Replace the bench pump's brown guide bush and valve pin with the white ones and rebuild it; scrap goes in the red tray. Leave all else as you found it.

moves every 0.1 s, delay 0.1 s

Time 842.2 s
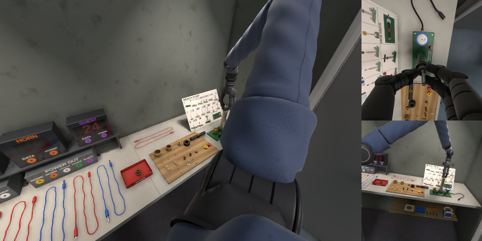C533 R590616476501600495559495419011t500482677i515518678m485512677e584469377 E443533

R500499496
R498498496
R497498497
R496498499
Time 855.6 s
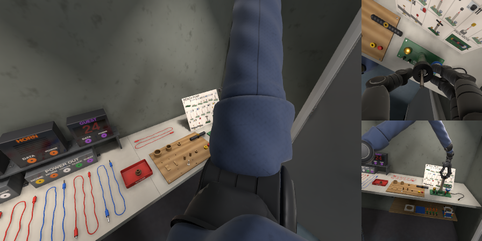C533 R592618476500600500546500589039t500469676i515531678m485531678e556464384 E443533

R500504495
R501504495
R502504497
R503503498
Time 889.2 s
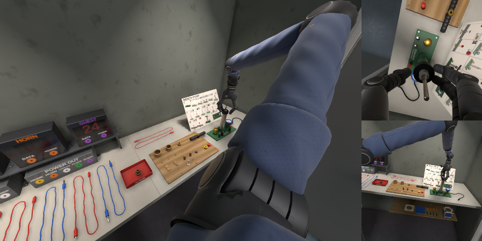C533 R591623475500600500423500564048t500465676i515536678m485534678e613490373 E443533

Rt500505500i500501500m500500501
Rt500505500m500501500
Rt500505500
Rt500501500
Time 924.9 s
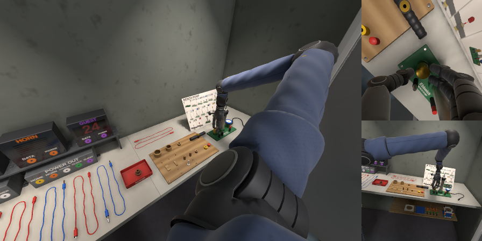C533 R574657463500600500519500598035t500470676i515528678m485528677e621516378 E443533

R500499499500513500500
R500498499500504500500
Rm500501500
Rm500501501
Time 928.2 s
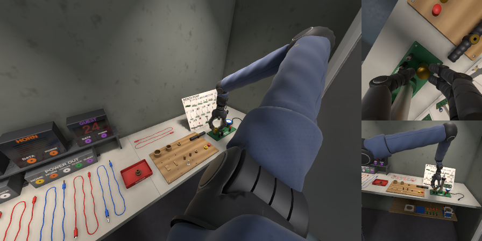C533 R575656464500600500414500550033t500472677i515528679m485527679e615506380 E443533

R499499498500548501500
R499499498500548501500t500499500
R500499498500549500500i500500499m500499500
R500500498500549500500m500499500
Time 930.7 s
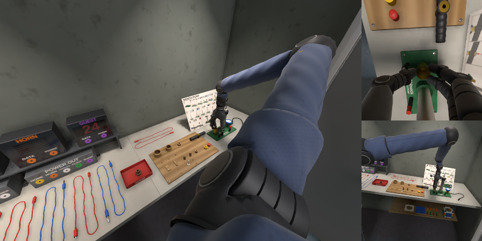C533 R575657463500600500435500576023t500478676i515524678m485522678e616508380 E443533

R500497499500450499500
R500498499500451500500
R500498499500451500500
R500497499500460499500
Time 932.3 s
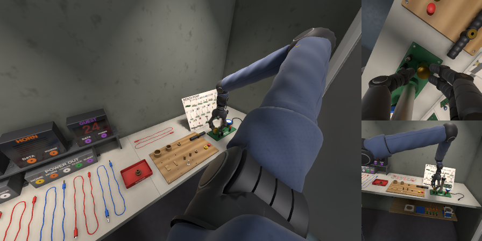C533 R575656464500600500419500558034t500472677i515528678m485527678e616508379 E443533

R499499498500549501500t500499500
R499499498500548500500
R500500498500548500500t500499500
R499500498500545501500
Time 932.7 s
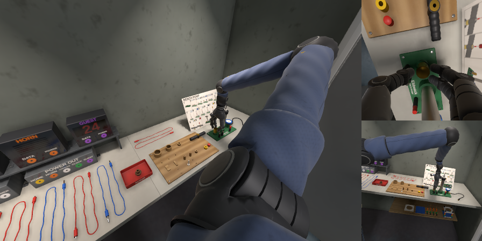C533 R575656463500600500480500598035t500471677i515529678m485528678e621514378 E443533

R499500499500538500500
R500500499500527500500
R500499499500513500500
R500498499
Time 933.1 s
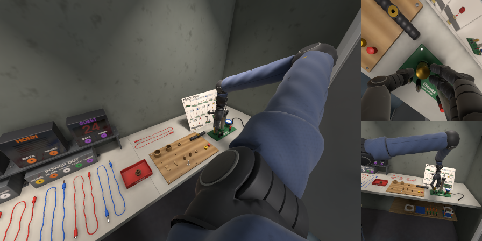C533 R574657463500600500529500596036t500470677i515529678m485528678e622517378 E443533

hold
hold
Rt500507500i500494500m500493500
Rt500512500i500488500m500488500
hold
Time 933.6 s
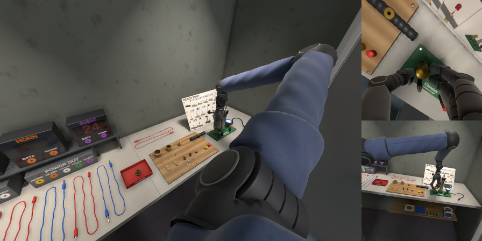C533 R574657463500600500530500595030t500473677i515527678m485526678e622517378 E443533

Rt500502499i500498499m500499499
Rt500507496i500495497m500497497
Rt500510495i500493496m500495497
R500498499500493500500t500509496i500493497m500495498
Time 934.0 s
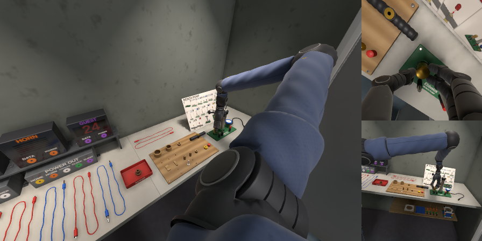C533 R574657463500600500530500595025t500476676i515524678m485522678e622517378 E443533

R501497499500474500500t500510497i500491498m500493499
R501497499500458500500m500493498
R501497499501452500500t500511496
R501498499501452499500t500513495i500489496m500491497
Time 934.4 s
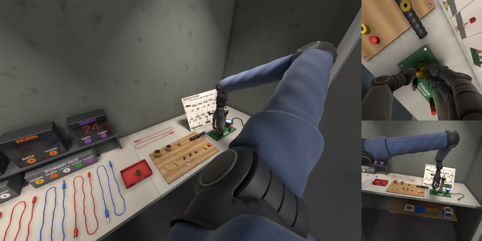C533 R574657463500600500485500599024t500477676i515524678m485521678e620513379 E443533

R501498499500451499500t500515495i500488496
R501497499500451500500
R500497499500451500500t500514495m500490497
R501498499500450499500
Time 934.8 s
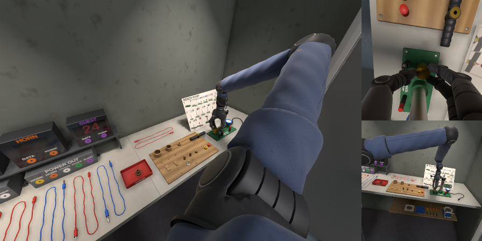C533 R575657463500600500422500563023t500477676i515524678m485521678e615507380 E443533

R501498499500450499500
R500498500500451500500
R500498500500461500500
R500498499500480500500
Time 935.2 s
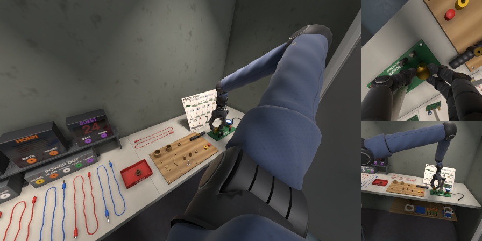C533 R575657464500600500400500493023t500477676i515524678m485521678e610502382 E443533

hold
Rt500512496i500489497m500492498
Rt500509497i500491497m500494498
R500496498
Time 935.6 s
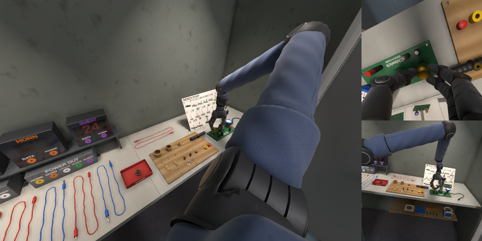C533 R575657464500600500401500483023t500477676i515524678m485521678e610501382 E443533

R500493498
R501492498
hold
R500497499
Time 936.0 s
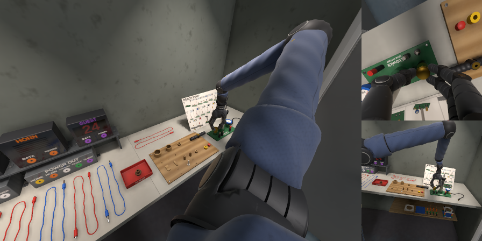C533 R575655464500600500401500483023t500477676i515524678m485521678e610500381 E443533

Rt500511496i500490497m500493498
Rt500513495i500489496m500491497
Rt500514495i500488496m500490497
R500497498501501500500
R500492498501508500500
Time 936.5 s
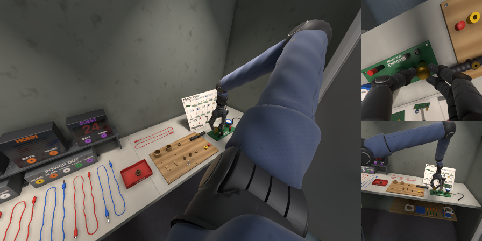C533 R575655464500600500401500484023t500477676i515524678m485521678e610500381 E443533

R500486498500516500500
R500483498500525501500
R501484498500531501500
R501485499500529500500
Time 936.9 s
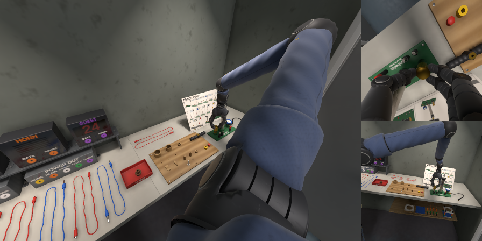C533 R575650464500600501401500513023t500477676i515524678m485521678e614500378 E443533

R501486499499522500500
R500490498500512500500
R500495499500504500500
hold
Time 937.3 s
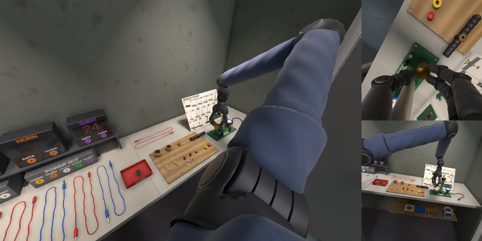C533 R575646463500600500408500540023t500477676i515524678m485521678e615500377 E443533

R500498499
R499498497
R495496490500503500500
R489494482500506500500
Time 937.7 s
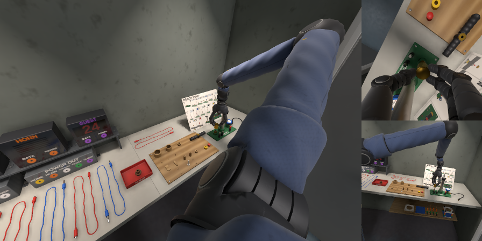C533 R575646463500600500409500540023t500477676i515524678m485521678e615500376 E443533

R481492472500509500500
R475491465500512500500
R473492462500513500500
R472494460500513501500
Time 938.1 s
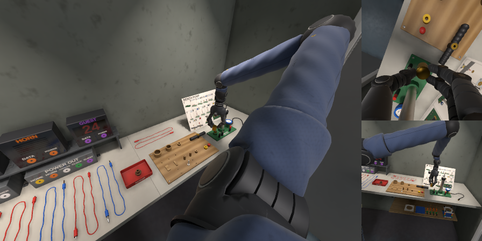C533 R566643450501600500416500554023t500477676i515524678m485521678e619497372 E443533

R472497459500513501500
R472500460499513501500
R472504460499513501500
R472508461499513501500
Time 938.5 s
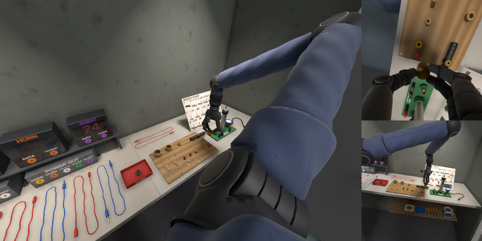C533 R553643433500600501429500570023t500477676i515524678m485521678e622498369 E443533

R473513461499511500500
R474517463499508500500
R481524473500505501500
R489531485
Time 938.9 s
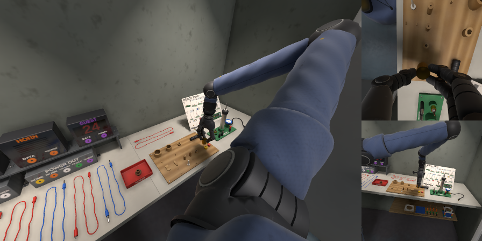C533 R542650417500600500440500580023t500477676i515524678m485521678e621504374 E443533

R496529493
R499521497
R500512498
R500507499
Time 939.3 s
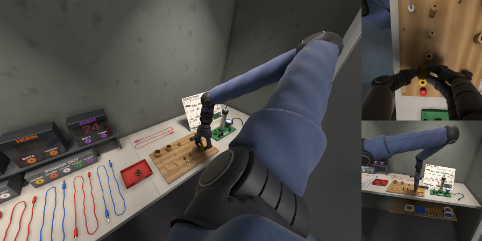C533 R540662414500600500441500581023t500477676i515524678m485521678e619509378 E443533

R500502499
hold
hold
R501502499
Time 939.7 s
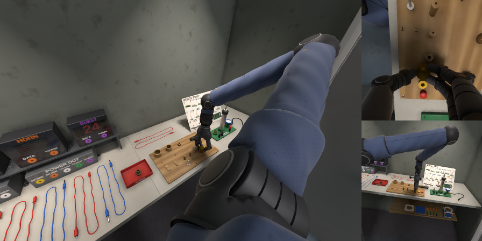C533 R540663415500600500441499580022t500477676i515524678m485521678e619510379 E443533

Rt500511496i500490497m500493498
R500501499t500504499i500496499m500497499
R500500499t500499500i500501500m500501500
Rt500498500i500502500m500502500
R501499498t500497500i500503500m500503500
Rt500496500i500504500m500504500
R500496498t500493500i500507500m500508500
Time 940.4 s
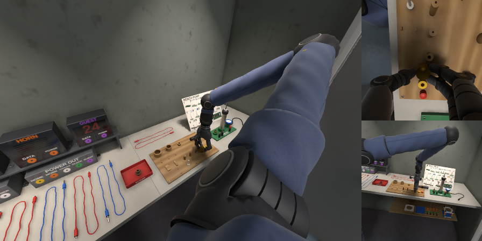C533 R540663415500600500441500580028t500474676i515526678m485524678e619510378 E443533

R500488499i500504500m500506500
R501479500i500502500
R507472510500502500500
R516470522500505500500
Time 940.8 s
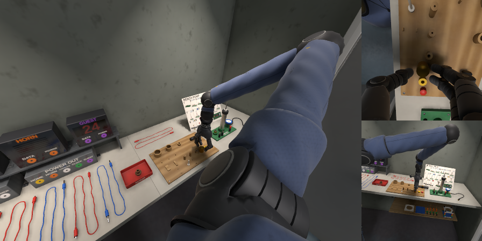C533 R541657415500600500441499581040t500468676i515531678m485530678e621505375 E443533

R523476533500508500500
R527484539500510500500
R529490542500511500500
R529494543500511500500
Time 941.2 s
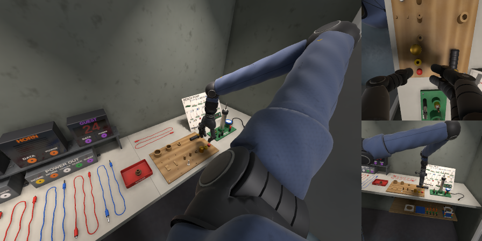C533 R551649431500600500452500588040t500468676i515531678m485530678e622502372 E443533

R529499543500511499500
R529502542501511499500
R529504541501511500500
R527505538501511500500
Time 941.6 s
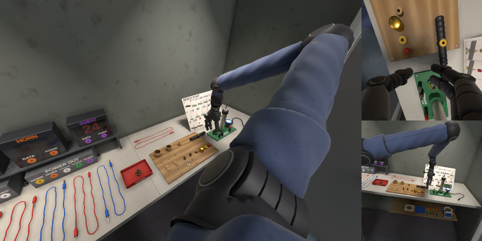C533 R564649451500600499467500595040t500468676i515531678m485530678e620505375 E443533

R521506531501509499500
R515504521501507499500
R508501510
R503499502
